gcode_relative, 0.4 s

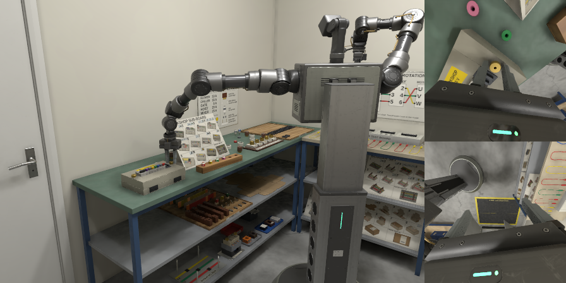R 418 -259 532, 0 0 -100, 90 -44 0, 110. L 164 814 89, 0 0 -100, -27 -96 1, 31. Base. Camera -1510 580 635, 97 0 -25, 0 -100 -1

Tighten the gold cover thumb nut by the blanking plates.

T2 G91 G1 X-0.2 Y0.0 Z-0.3 A0.4 B-0.3 C46.2 S31.4
